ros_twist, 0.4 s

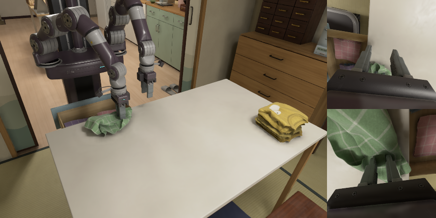R 500 26 799, 6 -1 -100, -100 0 -6, 24. L 479 178 871, 1 0 -100, 100 1 1, 46. Base. Camera 1327 -280 1420, -69 46 -56, 53 85 4

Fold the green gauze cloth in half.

right_twist: {linear: {x: 0.007, y: 0.000, z: 0.000}, angular: {x: 0.01, y: 0.00, z: 0.00}}
right_gripper: {position: 0.015}
left_twist: {linear: {x: 0.000, y: 0.000, z: 0.000}, angular: {x: 0.00, y: 0.00, z: 0.00}}
left_gripper: {position: 0.046}
cmd_vel: {linear: {x: 0.000, y: 0.000}, angular: {z: 0.000}}
